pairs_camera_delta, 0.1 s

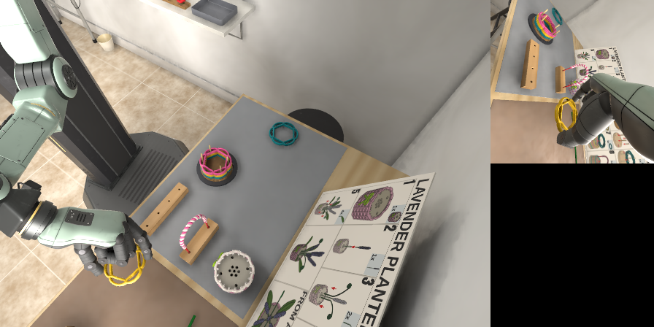R -250 197 578, 17 82 54, 96 -26 11, 54, tips 19 6 149, 20 106 151, 8 53 78, -13 51 69. Camera 700, -2 -51 -86

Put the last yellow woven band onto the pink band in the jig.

position x=+19 y=-38 z=-2 rotation rx=+0.2 ry=-2.3 rz=-4.0 grip=-15 thumb thumb_x=+0 thumb_y=+4 thumb_z=+0 index index_x=+0 index_y=-4 index_z=+0 middle middle_x=+0 middle_y=-1 middle_z=+1 ring ring_x=+0 ring_y=+0 ring_z=+0
